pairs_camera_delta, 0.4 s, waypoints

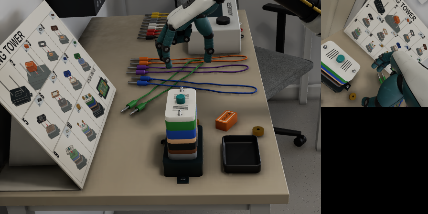R 58 -101 985, 8 86 50, -99 10 -2, 67, tips 15 6 124, 24 88 126, 6 88 126, -10 40 66, -22 39 59. Base. Camera 1441, -8 -87 -50

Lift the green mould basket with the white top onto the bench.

position x=-18 y=+58 z=-59 rotation rx=+0.5 ry=+7.2 rz=+3.9 grip=+1 thumb thumb_x=+0 thumb_y=-1 thumb_z=+0 index index_x=+0 index_y=+1 index_z=+0 middle middle_x=+0 middle_y=+1 middle_z=+0 ring ring_x=+0 ring_y=+0 ring_z=+0 little little_x=+1 little_y=+0 little_z=+0 | base forward=+0 left=+1 turn_left=+0.0
